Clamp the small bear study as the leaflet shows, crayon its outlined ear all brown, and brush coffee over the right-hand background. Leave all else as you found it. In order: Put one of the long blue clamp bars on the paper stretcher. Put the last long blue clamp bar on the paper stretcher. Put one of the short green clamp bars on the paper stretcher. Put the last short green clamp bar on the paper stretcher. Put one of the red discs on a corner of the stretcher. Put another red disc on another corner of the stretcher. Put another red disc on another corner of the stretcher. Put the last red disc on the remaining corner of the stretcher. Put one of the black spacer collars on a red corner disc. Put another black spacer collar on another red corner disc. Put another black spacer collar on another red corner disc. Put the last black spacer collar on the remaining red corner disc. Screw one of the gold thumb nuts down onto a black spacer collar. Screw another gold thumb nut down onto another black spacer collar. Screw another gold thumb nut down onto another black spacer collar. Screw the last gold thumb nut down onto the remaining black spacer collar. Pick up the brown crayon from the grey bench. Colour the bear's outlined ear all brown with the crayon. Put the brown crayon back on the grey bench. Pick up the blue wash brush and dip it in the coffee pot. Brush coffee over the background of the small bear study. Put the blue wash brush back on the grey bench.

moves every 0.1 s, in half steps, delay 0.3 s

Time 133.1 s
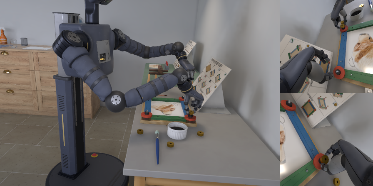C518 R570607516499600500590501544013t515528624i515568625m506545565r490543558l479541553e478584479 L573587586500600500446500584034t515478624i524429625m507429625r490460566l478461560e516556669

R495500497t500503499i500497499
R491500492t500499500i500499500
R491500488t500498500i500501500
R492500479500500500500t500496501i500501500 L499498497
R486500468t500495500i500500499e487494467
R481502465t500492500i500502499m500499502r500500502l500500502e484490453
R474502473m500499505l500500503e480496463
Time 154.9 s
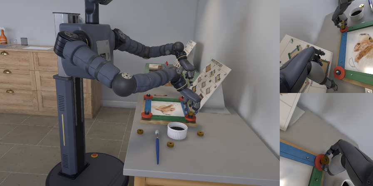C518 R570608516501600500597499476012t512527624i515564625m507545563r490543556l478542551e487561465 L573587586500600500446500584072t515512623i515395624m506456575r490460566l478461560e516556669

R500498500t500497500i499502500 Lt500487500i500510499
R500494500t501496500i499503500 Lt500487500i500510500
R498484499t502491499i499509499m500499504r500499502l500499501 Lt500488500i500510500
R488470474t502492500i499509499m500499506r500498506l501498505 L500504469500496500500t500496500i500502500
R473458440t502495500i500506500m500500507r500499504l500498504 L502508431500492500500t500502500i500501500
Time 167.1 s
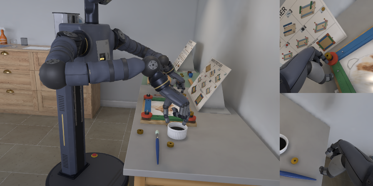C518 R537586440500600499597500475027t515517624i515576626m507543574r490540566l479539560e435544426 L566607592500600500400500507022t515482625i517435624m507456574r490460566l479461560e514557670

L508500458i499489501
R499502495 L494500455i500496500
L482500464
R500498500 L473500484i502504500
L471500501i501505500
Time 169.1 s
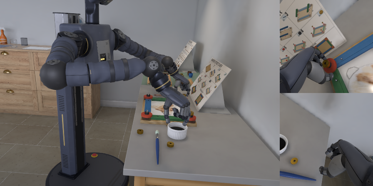C518 R537586439500600500597500475027t515517624i515576626m507543574r490540566l479539560e435544426 L570607586500600501400500506030t515482625i513418625m507456574r490460566l479461560e518561665

L477500523i501509499
L487500537i499510499
R498498503 L501498545i498509499
L511486539500490500500i498502500
R502500504 L522474522500486500500i498497500
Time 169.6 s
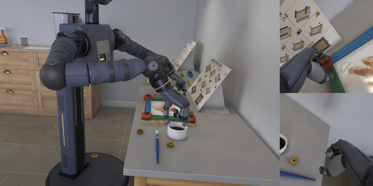C518 R537587439500600500597500475027t515517624i515576626m507543574r490540566l479539560e435544426 L564607585500600500400500508028t515482625i518422626m507456574r490460566l479461560e517561665

L550476495500482500500i499496500
R498502496 L570492476500482500500i499496501
L548516478500502500500i500497501
L513532489500522500500
L497526498501520498500
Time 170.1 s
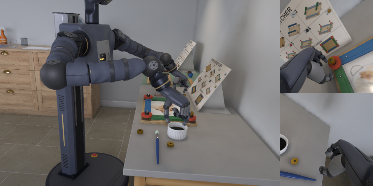C518 R537586440500600499597500475027t515517624i515576626m507543574r490540566l479539560e436544426 L571603590500600500400500497025t515482625i515427625m507456574r490460566l479461560e517559667

hold
R501500498
hold
L497500501
L493498500
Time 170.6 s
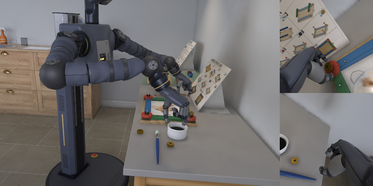C518 R537586440500600499597500475027t515517624i515576626m507543574r490540566l479539560e435544426 L575608588500600501400500506026t515482625i515425626m507456574r490460566l479461560e518562664

L488498497
L486500492
L485500486
L480500483e505504491
L473500484e504502493
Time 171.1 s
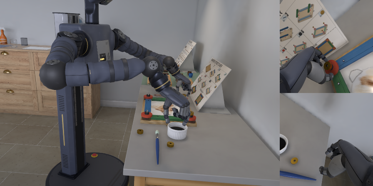C518 R537586439500600500597500475027t515517624i515576626m507543574r490540566l479539560e435544426 L573607587501600500400501506026t515482625i515425626m507456574r490460566l479461560e518562665

L470500492
L469502500
L476502513i500506499
L482500526i500507499
L492500537i499507499
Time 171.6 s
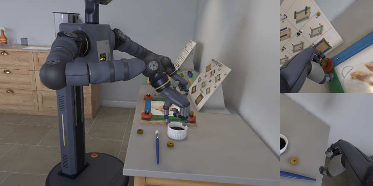C518 R537586439500600500597500475027t515517624i515576626m507543574r490540566l479539560e435544426 L567608584501600500400501507029t515482625i515420626m507456574r490460566l479461560e519563663

L502498543502496501500i498506499
R501498505 L511486539502490501500i497500500
L522474522500486500500i497495500
R501502498 L550476495500482500500i498494501
L570492476500482500500i500496501
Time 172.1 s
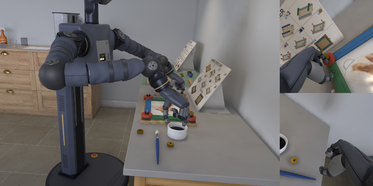C518 R537586439500600500597500475027t515517624i515576626m507543574r490540566l479539560e435544426 L564607590500600500400500506023t515482625i516432624m507456574r490460566l479461560e515559669

R499500497 L548516478500502500500
L513532489500522500500
L496524500500520500500
L495508501
hold
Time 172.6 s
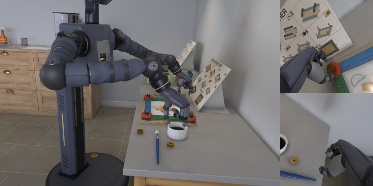C518 R537587439500600500597500475027t515517624i515576626m507543574r490540566l479539560e435544426 L575606588500600500400500500026t515482625i515425626m507456574r490460566l479461560e519562663

hold
hold
hold
L501500503
hold
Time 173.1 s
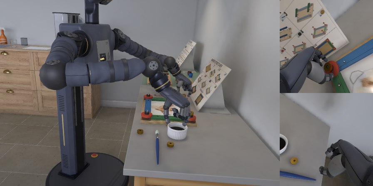C518 R537586439500600500597500475027t515517624i515576626m507543574r490540566l479539560e435544426 L575608588500600500400500506026t515482625i515425626m507456574r490460566l479461560e518561664

hold
hold
Lt500493500i500506500
hold
Lt500494500i500506500
Lt500494500i500507500
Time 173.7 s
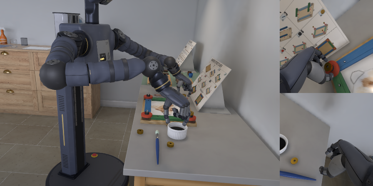C518 R537586439500600500597500475027t515517624i515576626m507543574r490540566l479539560e435544426 L575608588500600500400500506026t515482625i515425626m507456574r490460566l479461560e518561664

Lt500495500i500507500
Lt500499500i500507500
Lt500493498i501507498
Lt501481494i503518493m500500498r500500497l500500498
Lt503470489i505528488m500500497
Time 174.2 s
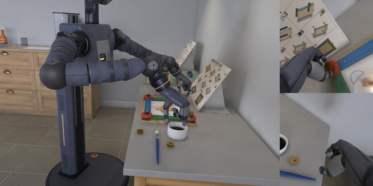C518 R537586439500600500597500475027t515517624i515576626m507543574r490540566l479539560e435544426 L575608588500600500400500506014t515474625i515434626m507456574r490460566l479461560e518561664

Lt503468487i505530486m500500497r500500497l501500497
L500500500500510500500i505530487m500500497r500500497
L501500498500530500500t503469488m500500497r500500497l501499498
L499500497500544500500m500500497r500500497l501500498
L499500497500550500500m500500497r500500497l500500498
L499502497498550499500
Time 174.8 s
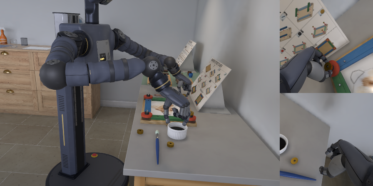C518 R537586439500600500597500475027t515517624i515576626m507543574r490540566l479539560e435544426 L575608588500600500400500509011t516472624i517436625m507456570r490460563l479461557e518561665

L499500497498550499500t500469488m500500497r500499497l500500498
L499500497500550500500
L499500497499550502500m500500497r500499498l500499498
L498500496499550502500
L498500496498550499500
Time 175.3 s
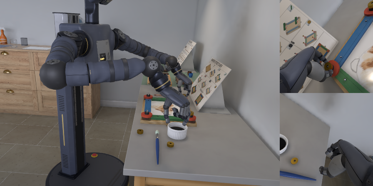C518 R537586439500600499597500475027t515517624i515576626m507543574r490540566l479539560e435544426 L575608588501600500414500550011t519472624i515436625m507456566r490460559l479460554e515554671

L498500496500550500500t496470488m500499499r500499499l500499499
L496500495500550500500
L496500495499544502500t493470488i506531486r499499499l500499499e511496493
L495500497499532502500
L495500497500522500500t491470488r500499500
